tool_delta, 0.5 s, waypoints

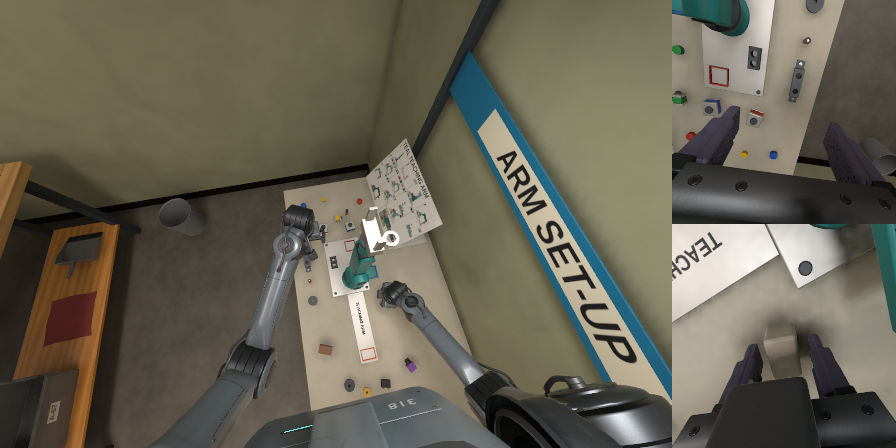R 210 1030 60, 0 100 1, 12 -1 99, 54. L -99 770 232, 0 100 0, -98 0 -19, 94. Base. Camera 1819, 0 93 36, 100 0 0

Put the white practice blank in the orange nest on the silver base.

R500500500500500500465 L500500500
